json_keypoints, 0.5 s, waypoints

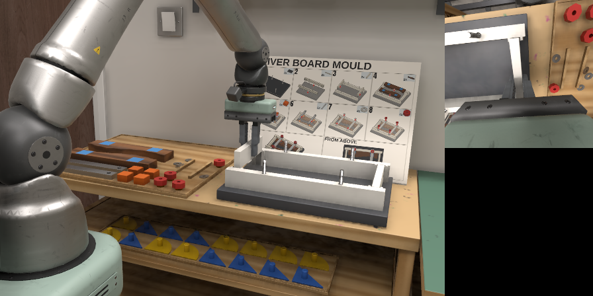R 548 -164 86, 0 0 -100, 3 100 0, 14. Base. Camera -430 -472 375, 90 35 -27, 36 -93 2
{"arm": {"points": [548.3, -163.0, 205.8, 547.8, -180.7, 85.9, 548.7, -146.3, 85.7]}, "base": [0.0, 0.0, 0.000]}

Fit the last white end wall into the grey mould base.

{"arm": {"points": [548.5, -162.9, 190.7, 548.3, -173.6, 70.8, 548.8, -153.3, 70.7]}, "base": [0.0, -0.6, 0.000]}
